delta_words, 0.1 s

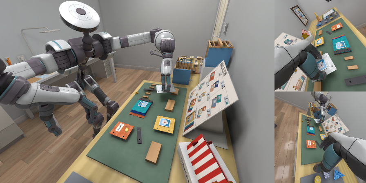R -227 283 282, -1 100 0, 84 1 55, 77, tips 21 9 153, 30 107 155, 6 107 154. L 147 401 689, 1 100 0, 9 0 100, 62, tips 22 -16 153, 30 -91 154, 5 -107 155. Camera 506, -4 53 85, 100 7 0

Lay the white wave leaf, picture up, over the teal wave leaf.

R right 0 open 1t500500500i500500500m500500500 L left 22 down 1 near 12 cw 15 tipleft 1 close 15t500489499i500500500m500509499
